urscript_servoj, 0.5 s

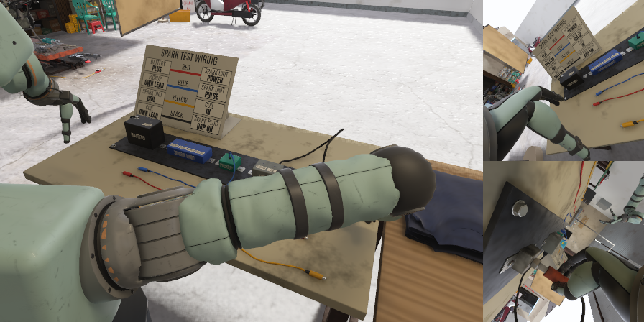R joints 64 101 -105 79 29 74 -58, 503 -544 83, 97 -2 -24, 4 100 6, 13, tips 13 27 104, 18 51 105, 3 55 103. L joints 118 61 -80 126 107 -101 124, 459 80 220, 0 1 -100, -100 0 0, 81, tips 13 10 103, 18 -89 104, 3 -90 105. Torso joints 189. Base. Camera -166 -334 572, 82 2 -57, 3 -100 1
servoj([1.1188, 1.7642, -1.8267, 1.3768, 0.5028, 1.2974, -1.0064]) # right
rq_move(213) # right
set_thumb([0.013, 0.027, 0.104]) # right
set_index([0.018, 0.051, 0.105]) # right
set_middle([0.003, 0.055, 0.103]) # right
servoj([2.0529, 1.0643, -1.4016, 2.2010, 1.8675, -1.7554, 2.1679]) # left
rq_move(0) # left
set_thumb([0.013, 0.010, 0.103]) # left
set_index([0.018, -0.089, 0.104]) # left
set_middle([0.003, -0.090, 0.105]) # left
set_torso([0.189])
set_base([0.000, 0.000, 0.0000])

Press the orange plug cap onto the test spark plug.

servoj([1.1156, 1.7630, -1.8273, 1.3771, 0.5041, 1.2988, -1.0113]) # right
rq_move(255) # right
set_thumb([0.018, 0.050, 0.095]) # right
set_index([0.016, 0.029, 0.095]) # right
set_middle([0.004, 0.053, 0.103]) # right
set_base([0.000, 0.000, -0.0003])
